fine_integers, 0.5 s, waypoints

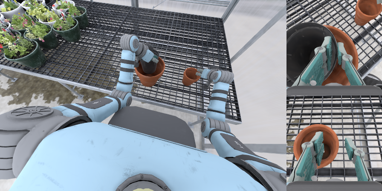R 604 -268 154, 72 1 -70, 0 -100 -2, 45. L 541 63 247, 51 -44 -74, -63 -77 2, 11. Camera 81 16 681, 43 11 -90, 25 -97 0
60430,-26794,15415,-28740,147,-12185,4488,54142,6251,24742,25580,-9019,9761,1062

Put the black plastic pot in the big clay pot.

60420,-26786,15427,-28792,66,-12148,4490,53613,6352,17281,25659,-8986,9638,14
